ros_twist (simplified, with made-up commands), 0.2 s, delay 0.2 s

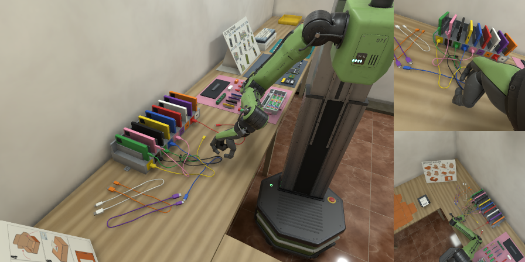R 383 -420 78, 28 -1 -96, -34 -93 -9, 11, tips 17 29 106, 18 66 108, 7 44 74, -10 41 66. Base. Camera 1086 -257 789, -73 -28 -63, -34 94 -2

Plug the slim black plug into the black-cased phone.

twist: {linear: {x: 0.035, y: -0.166, z: -0.041}, angular: {x: -0.05, y: -0.04, z: -1.02}}
gripper: {position: 0.011}
thumb: {thumb_x: 0.000, thumb_y: 0.000, thumb_z: 0.000}
index: {index_x: 0.000, index_y: 0.000, index_z: 0.000}
middle: {middle_x: 0.000, middle_y: 0.000, middle_z: 0.000}
ring: {ring_x: 0.000, ring_y: 0.000, ring_z: 0.000}
cmd_vel: {linear: {x: 0.000, y: 0.000}, angular: {z: 0.00}}
